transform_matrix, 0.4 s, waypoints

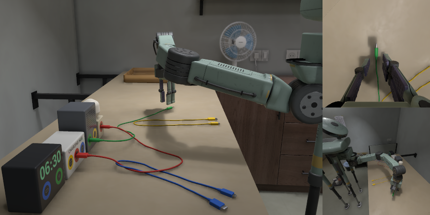R 637 -426 51, -3 -4 -100, -79 62 0, 33. Base. Camera 561 814 354, 8 -96 -26, -100 -8 0
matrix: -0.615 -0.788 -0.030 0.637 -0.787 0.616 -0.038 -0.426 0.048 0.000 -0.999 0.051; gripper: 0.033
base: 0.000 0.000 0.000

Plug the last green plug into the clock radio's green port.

matrix: -0.614 -0.788 -0.028 0.634 -0.787 0.615 -0.040 -0.433 0.049 -0.003 -0.999 0.022; gripper: 0.017
